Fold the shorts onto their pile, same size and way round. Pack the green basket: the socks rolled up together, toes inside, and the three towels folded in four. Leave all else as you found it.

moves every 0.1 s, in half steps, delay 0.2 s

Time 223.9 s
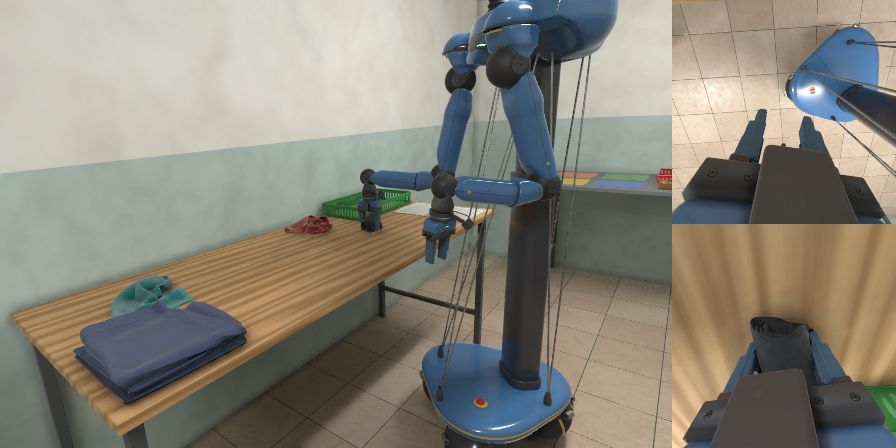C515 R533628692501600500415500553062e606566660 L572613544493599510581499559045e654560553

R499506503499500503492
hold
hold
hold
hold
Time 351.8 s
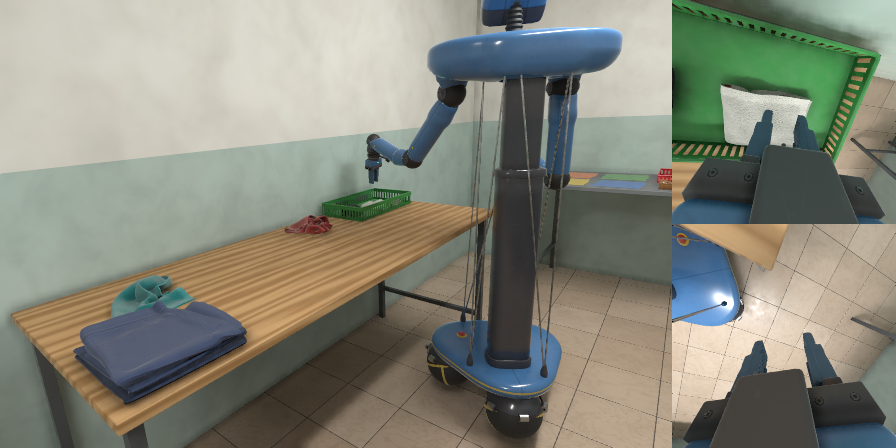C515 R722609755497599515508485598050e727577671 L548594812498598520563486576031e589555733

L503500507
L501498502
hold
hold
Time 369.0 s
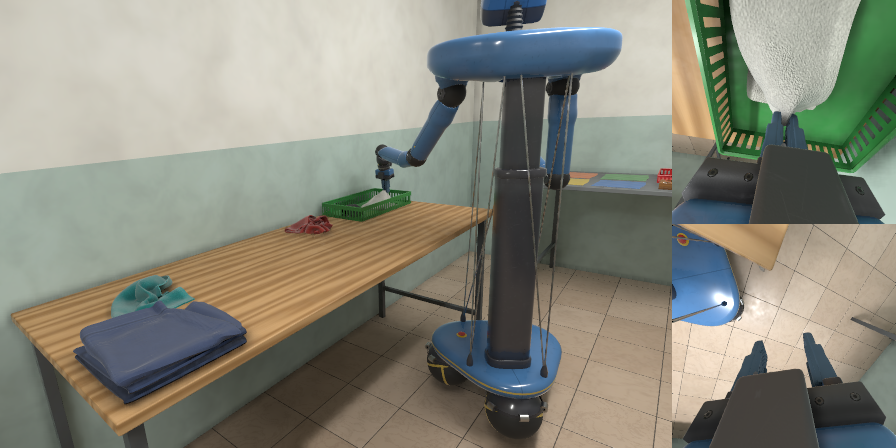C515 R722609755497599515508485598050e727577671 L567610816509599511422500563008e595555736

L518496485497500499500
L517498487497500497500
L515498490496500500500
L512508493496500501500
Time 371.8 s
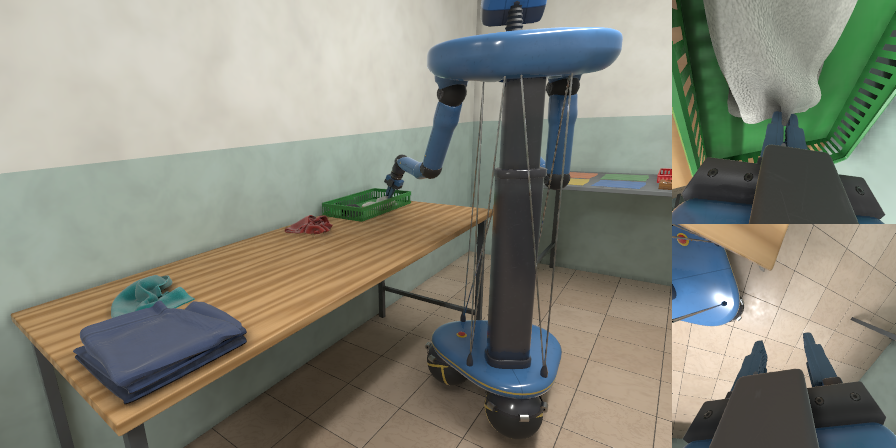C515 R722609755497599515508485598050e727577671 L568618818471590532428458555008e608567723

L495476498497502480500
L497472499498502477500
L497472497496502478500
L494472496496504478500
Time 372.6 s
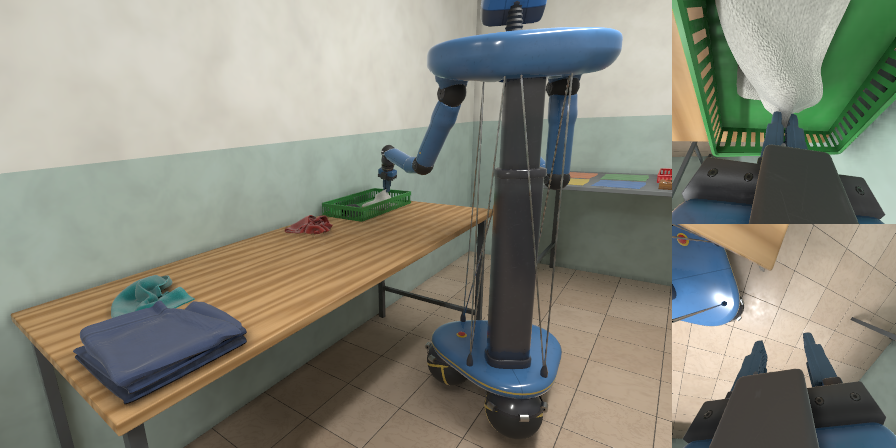C515 R722609755497599515508485598050e727577671 L566607816501596528421484559008e598562728

L496488495498504488500
L499492496499502492500
hold
L499498498499500498500
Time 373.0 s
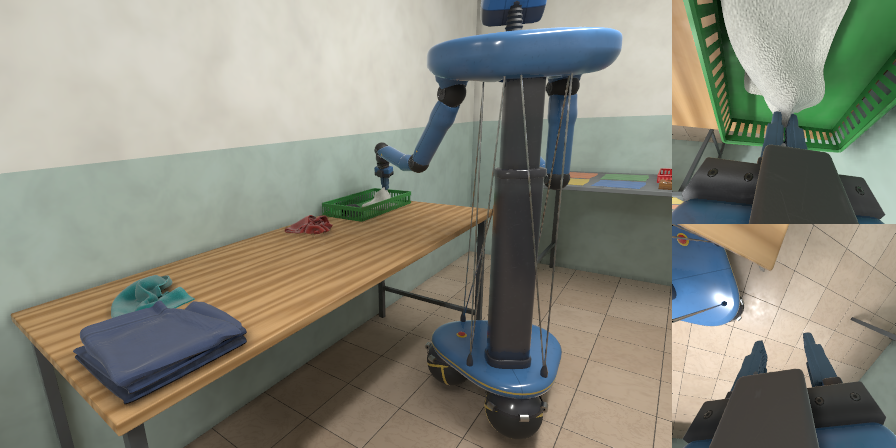C515 R722609755497599515508485598050e727577671 L565604815511596526421492561008e595560729

hold
L500500500
hold
L500500500502500499500
L500498500504500499500
L500496500507500497500
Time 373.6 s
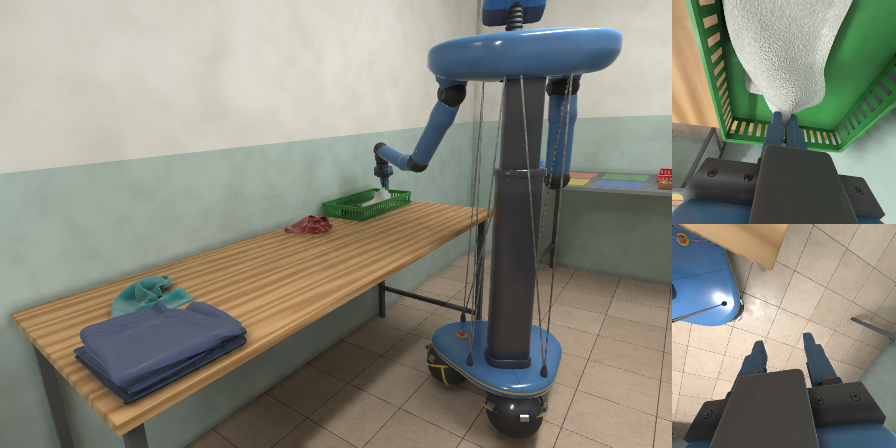C515 R722609755497599515508485598050e727577671 L565604815512596526421493561008e595560729

L503496501511498496500
L503496501515498494500
L503498501515498494500
L501496502515498494500
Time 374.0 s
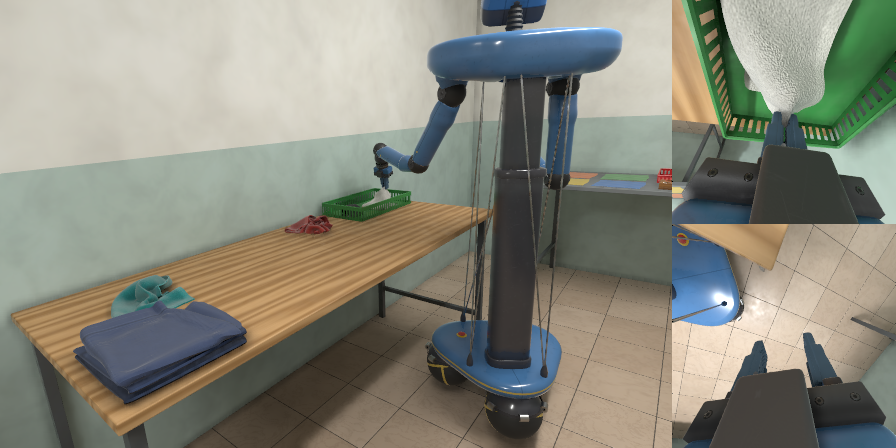C515 R722609755497599515508485598050e727577671 L565604815514593533420491560008e595562726

L503496501511498494500
L501496502509500497500
L500500500506500498500
L500500500
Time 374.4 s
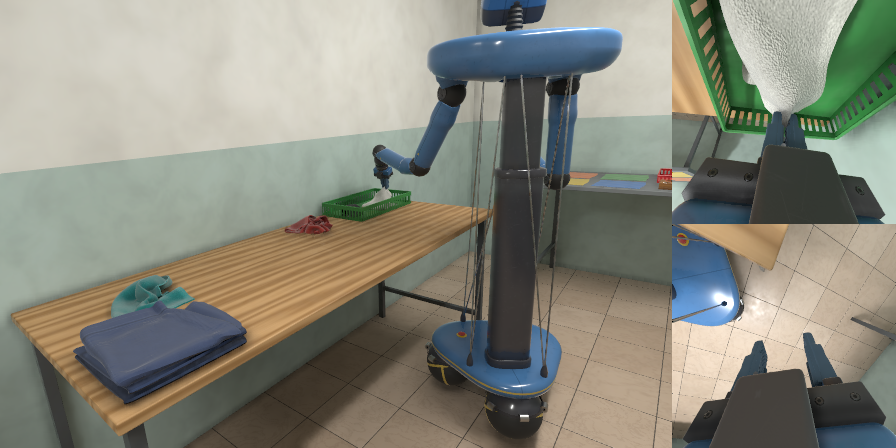C515 R722609755497599515508485598050e727577671 L565603816517589542419488558008e595564723

hold
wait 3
L500500500502500499540
L502498499500500500540
L502496499500500500540
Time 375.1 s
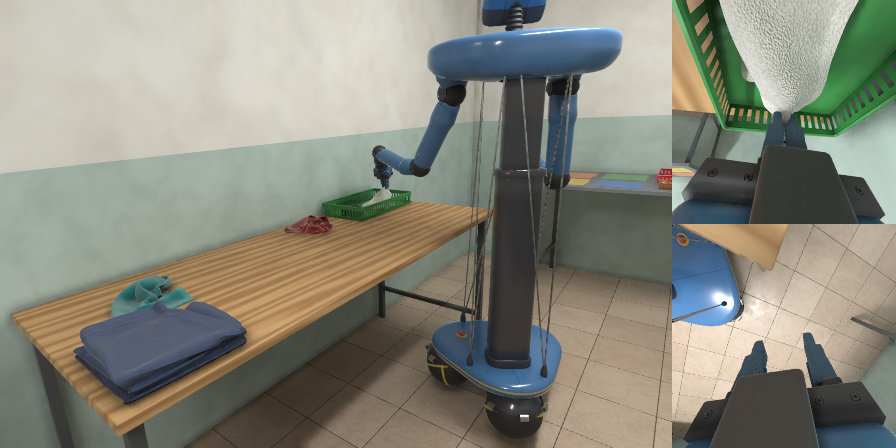C515 R722609755497599515508485598050e727577671 L565603816518588544419488558008e595564722

L501492504500500500540
L501490504500500500540
L504486505500500500538
L506486504
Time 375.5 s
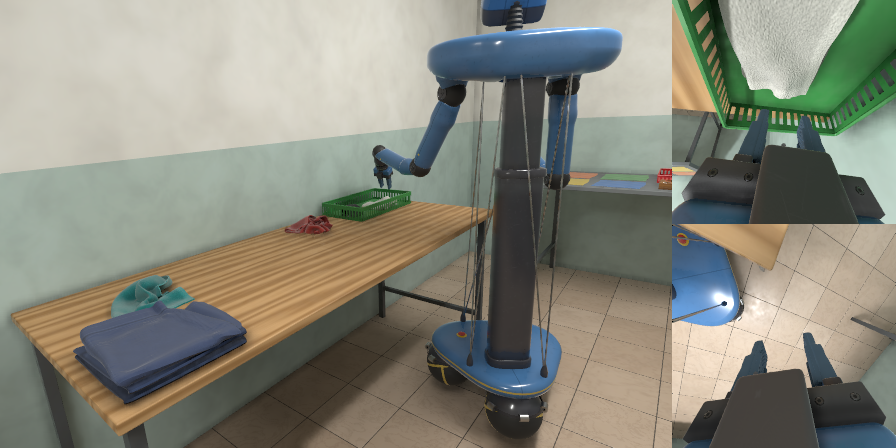C515 R722609755497599515508485598050e727577671 L565602816518588544419488558048e595564723

hold
hold
L500498500
hold
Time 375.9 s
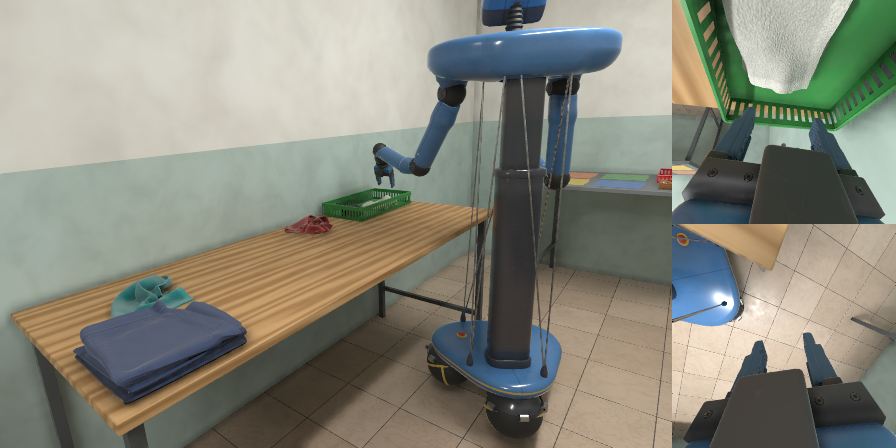C515 R722609755497599515508485598050e727577671 L566600817518588544419488558085e595563723

hold
hold
L500500500499500503500
L501502502495500504500
L503502503490500508500
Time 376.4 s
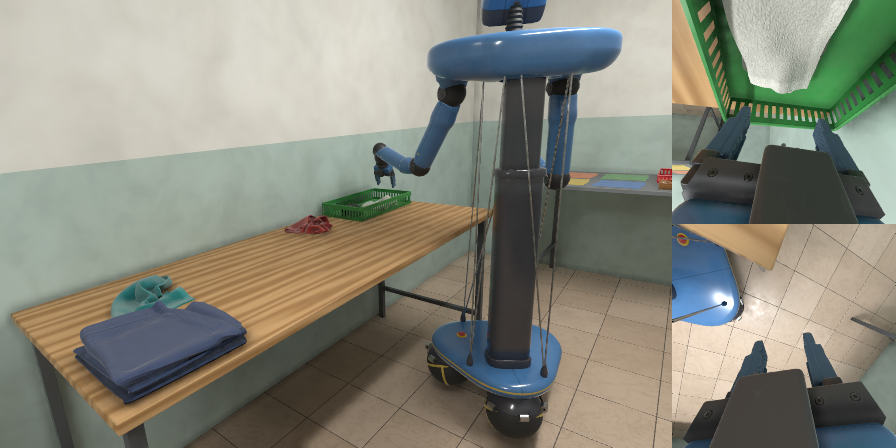C515 R722609755497599515508485598050e727577671 L566600817517588544419488558085e595563723

L503502503487500511503
L504502505486500514500
L504504505484500514500
L502504506482498515500
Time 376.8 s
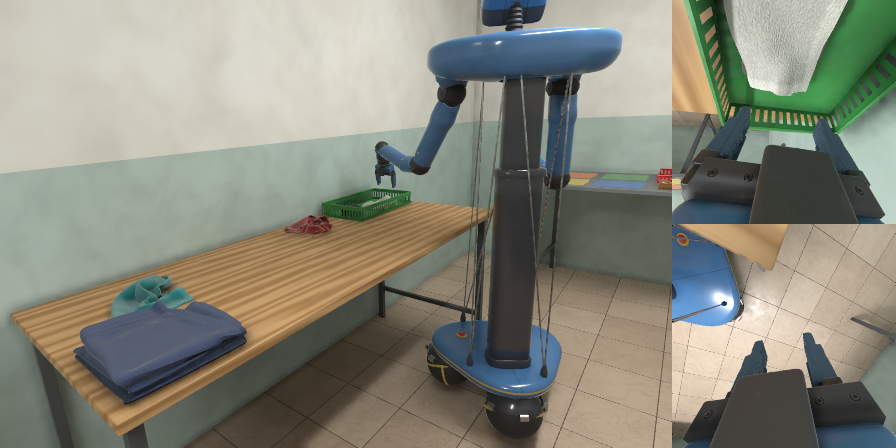C515 R722609755497599515508485598050e727577671 L567601818510593535420486559088e597562727

L502502506482498515500
L504502505484500514500
L504502505484500514500
L504504505482500515500
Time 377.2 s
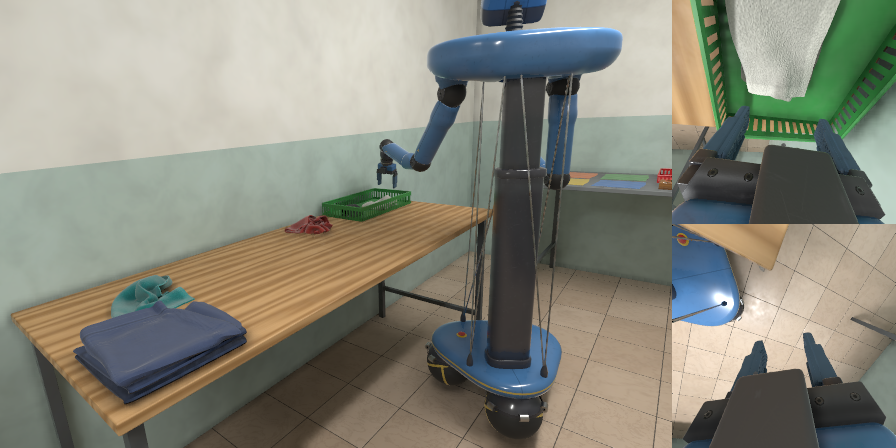C515 R722609755497599515508485598050e727577671 L567601819499597523422485560088e598558733

L504502505482500515503
L504502505485500512500
L503502503489500511500
L501502502492500507500
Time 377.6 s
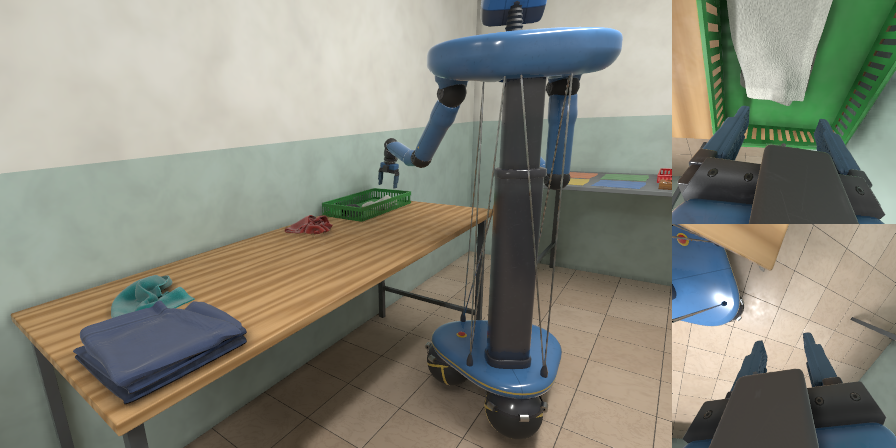C515 R722609755497599515508485598050e727577671 L568602820490599512423485562088e600555738

L501500502495500504500
hold
hold
hold
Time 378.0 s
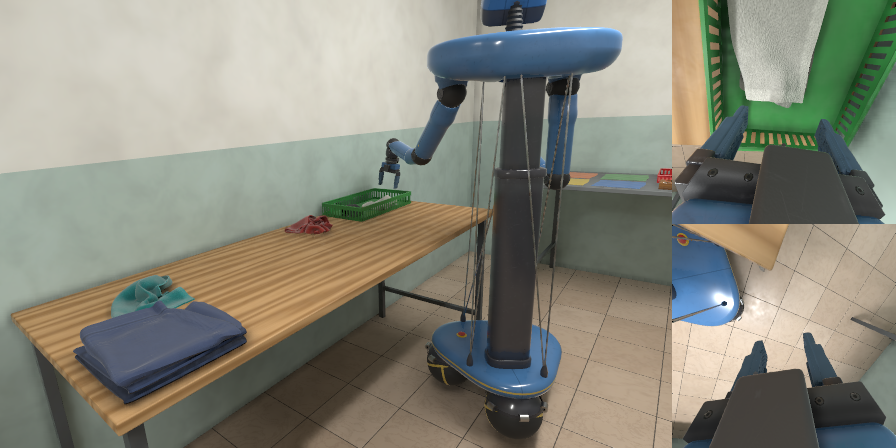C515 R722609755497599515508485598050e727577671 L569603821485599506424485563091e601553741

L503504501502500499491
L503510503502500499475
L505518507504500499500
L506522511506500498460
L506528511507500495460
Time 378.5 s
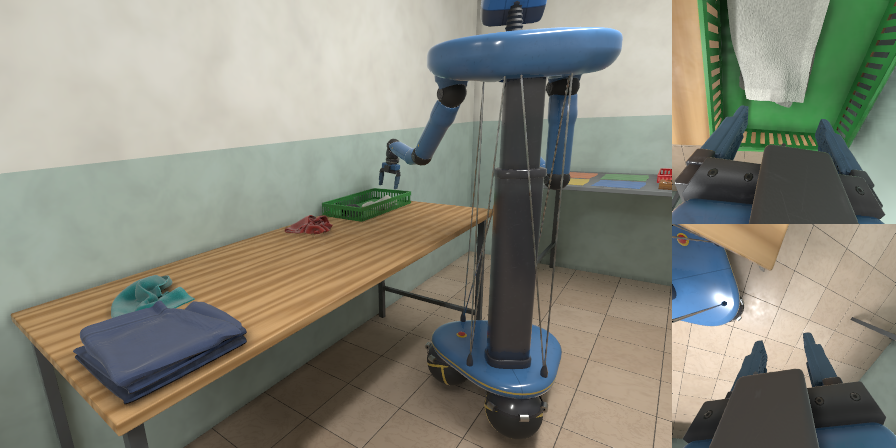C515 R722609755497599515508485598050e727577671 L569604821485599507424484563091e601553741

L506530511507500495460
L504532511506500498460
L503532509506500498460
L503532507504500499460
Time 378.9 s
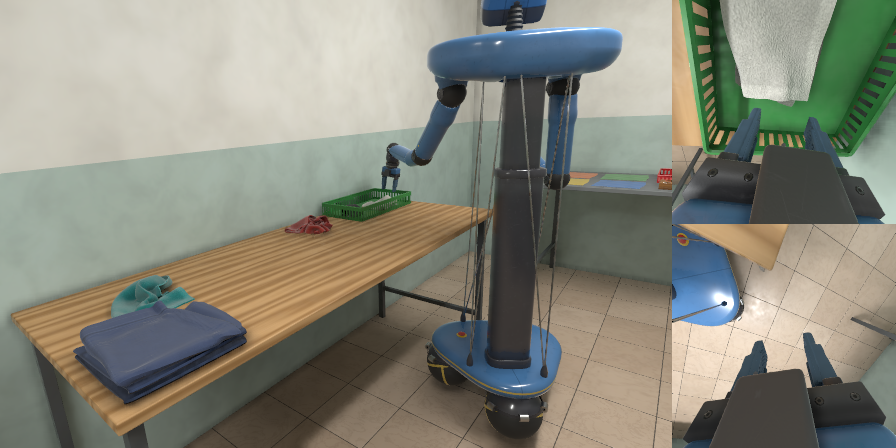C515 R722609755497599515508485598050e727577671 L570611824488599512423483562051e601553741

L502532506
L500534506
L500536506
L498534505
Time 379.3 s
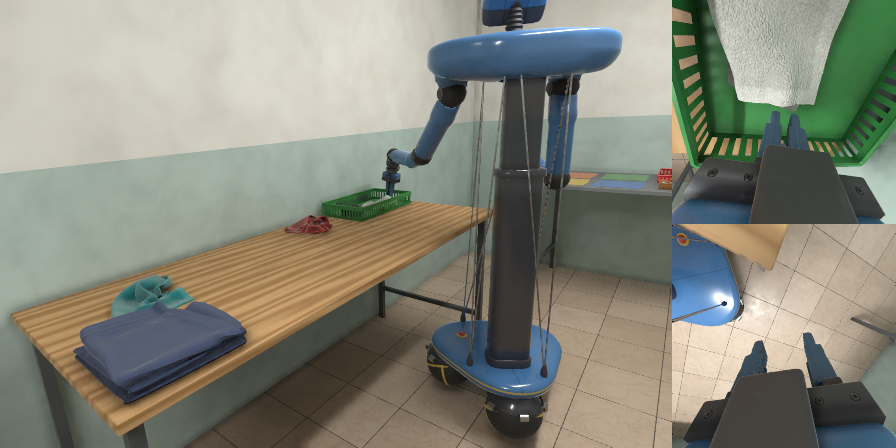C515 R722609755497599515508485598050e727577671 L571618826489598514423483561007e601552742

L496530506
L486520509
L478510515
L471504519505500502500
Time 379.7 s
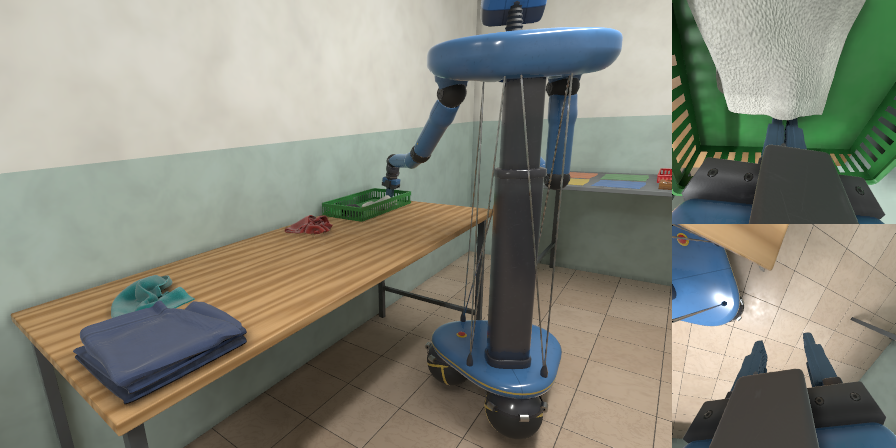C515 R722609755497599515508485598050e727577671 L570625827489598513423483561007e600550744

L467500521510500505500
L468498518511500507500
L476494515511500507500
L485484510
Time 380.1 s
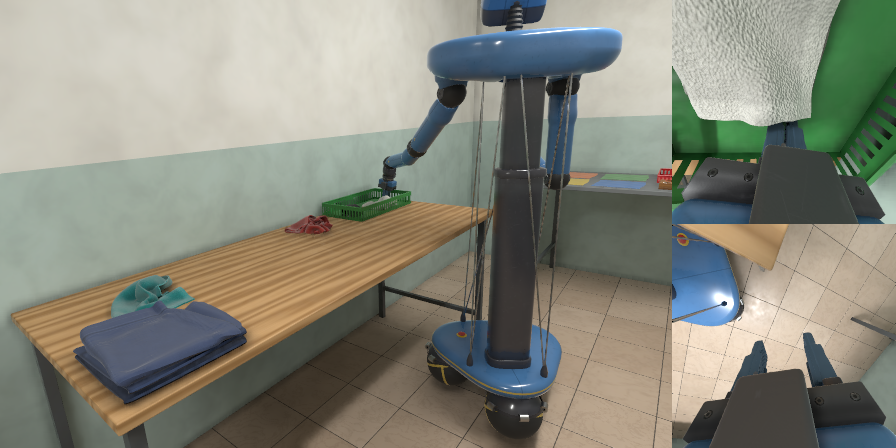C515 R722609755497599515508485598050e727577671 L563627831486597518423478561007e596543749

L493472505503500501505
L498464505
L500464500500500500517
L501466497497500499500
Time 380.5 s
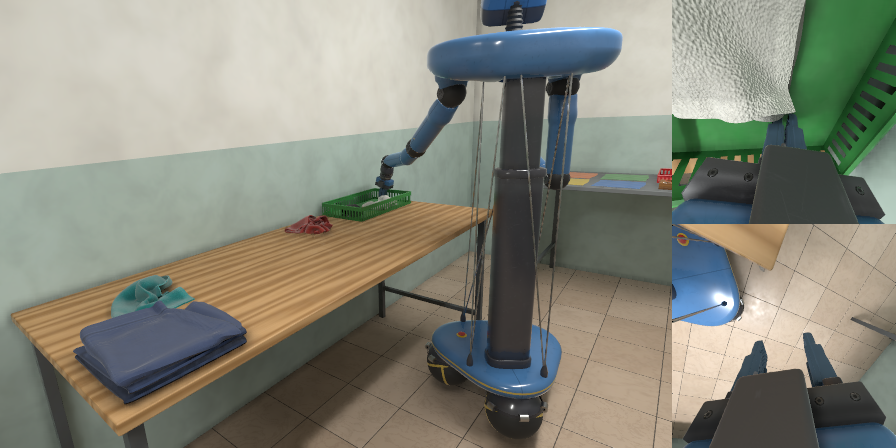C515 R722609755497599515508485598050e727577671 L561622833484596522424474559007e596545747

L504470492496500500526
L504468492
L506470487496500500512
L507470485493500498500
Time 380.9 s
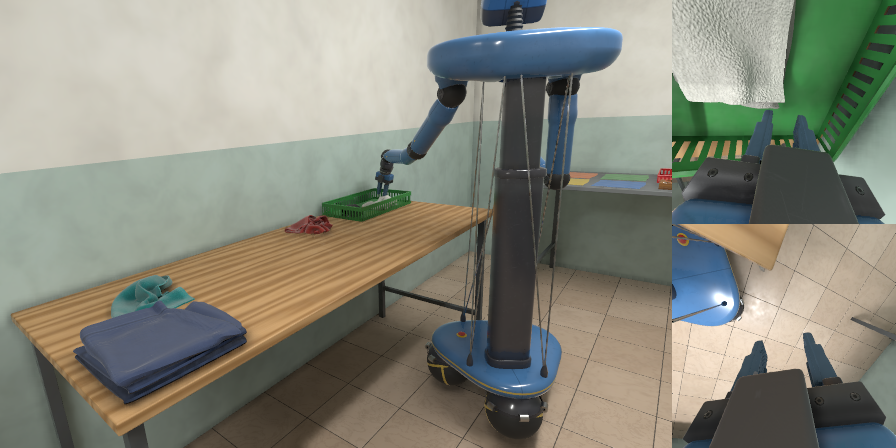C515 R722609755497599515508485598050e727577671 L561616833484597521424475560035e597547746

L508470482493500498512
L511470479494500500500
L512472476492500501508
L511478477491500499500
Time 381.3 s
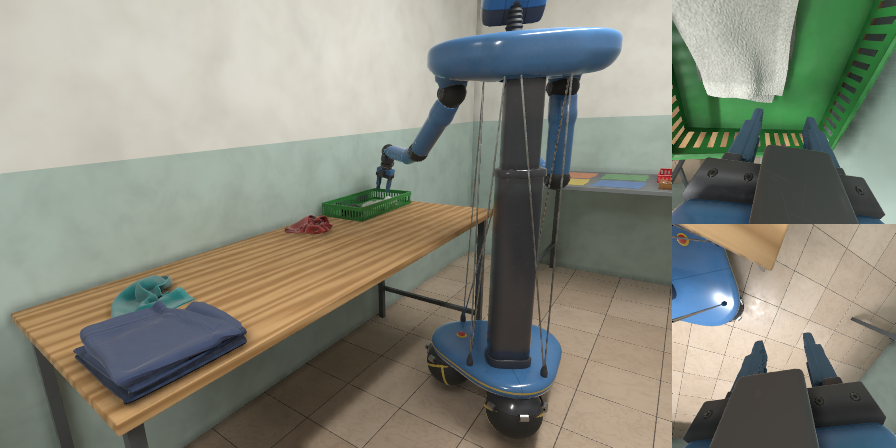C515 R722609755497599515508485598050e727577671 L562608829485597517424478561059e598550743

L509482479493500498503
L507488485496500500500
L505492490496500500500
hold
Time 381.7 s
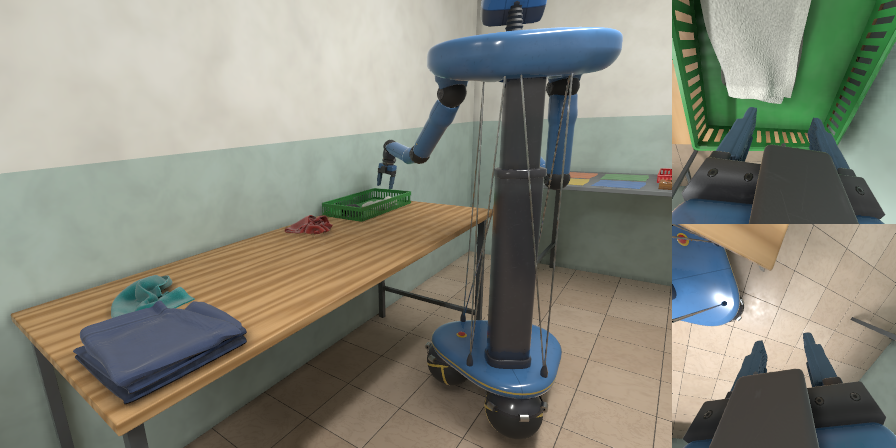C515 R722609755497599515508485598050e727577671 L565604825485598512424481562070e599551742

hold
hold
R503498501 L506496498500504500500
R503496503500502500500 L514494497500512500500
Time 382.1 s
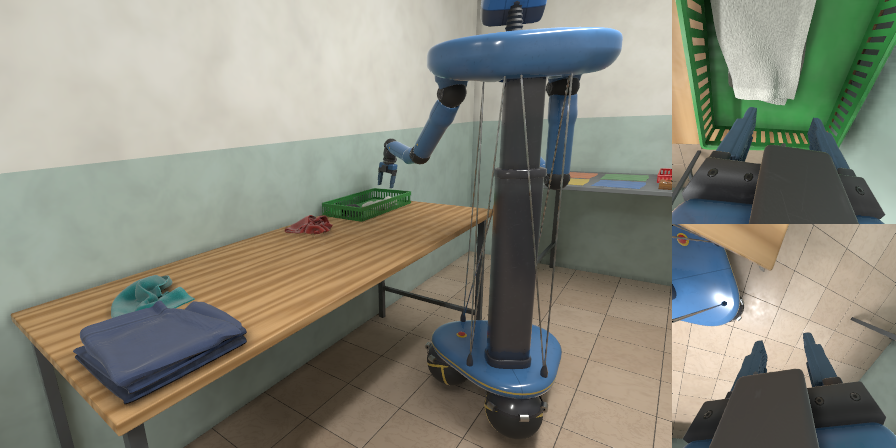C515 R722609755497599515508485598050e727577671 L565603823486598510424483562070e599552742

R504494505500504500500 L524492495500520500500
R507494506500504500500 L532490494500524500497
R509494507502504499500 L538488494501530502500
R510492509502504499497 L542488493501534502500
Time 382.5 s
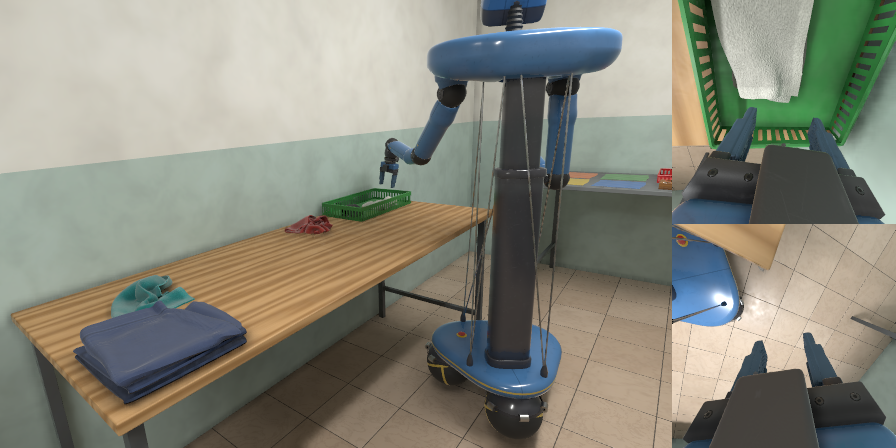C515 R722608756498599516510485598050e727577672 L569601823487598511431482570070e601554740

R510490509500506500500 L544488492500534500500
R508492510500506500500 L544488492498532501500
R509492512502504499500 L542488493499532503500
R509492512502504499500 L542490493499532503497
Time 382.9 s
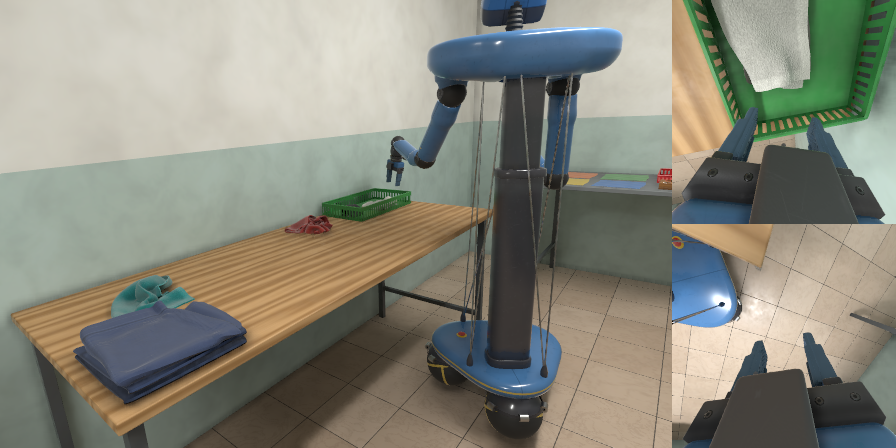C515 R724607758498599516514484598048e727577674 L579599821489598515451481585067e606558736

R508492510502506499500 L541490491499532503500
R510492509500506500500 L541490491499530503500
R510492509501504502500 L542490493499530503500
R507492508503504501497 L542490493499532503497
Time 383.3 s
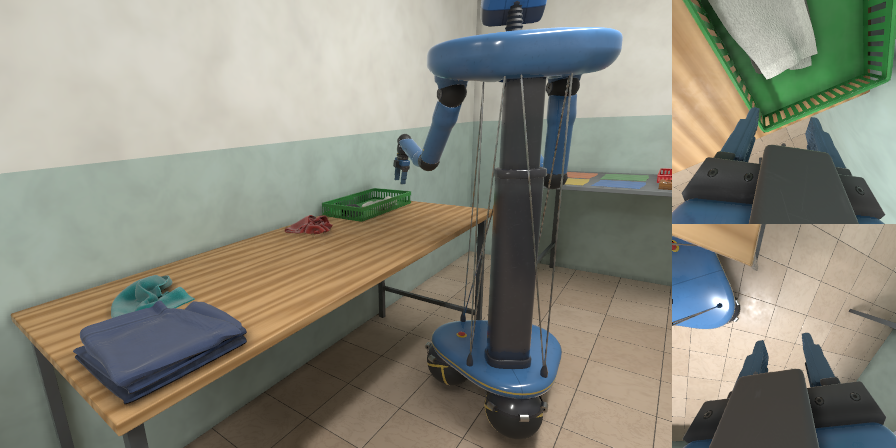C515 R726605761499598517517483597047e727577676 L587597820490598516471481594064e608560734

R507492508502504499497 L541490491500532504500
R508492510500504500500 L540490492500532504500
R507494508500506500497 L538490494498532505500
R507494508 L538490492498534507497
